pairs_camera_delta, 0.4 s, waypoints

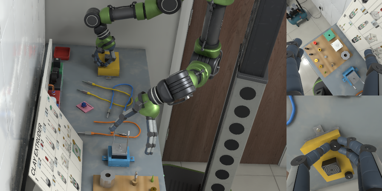R -190 -152 2183, -16 78 61, -96 -26 7, 13, tips 0 -16 143, 12 15 146, -12 14 146. L -38 136 1469, -43 89 12, -79 -44 43, 126, tips 0 75 145, 12 -74 147, -12 -74 147. Base. Camera 1281, 12 -79 -60

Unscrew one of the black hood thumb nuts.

R: position x=+0 y=-2 z=+1 rotation rx=+7.4 ry=-49.5 rz=-38.6 grip=-13 thumb thumb_x=+0 thumb_y=+31 thumb_z=-19 index index_x=+0 index_y=-27 index_z=-14 middle middle_x=+0 middle_y=-27 middle_z=-14 | L: position x=+0 y=+0 z=+0 | base forward=+0 left=+0 turn_left=+0.0
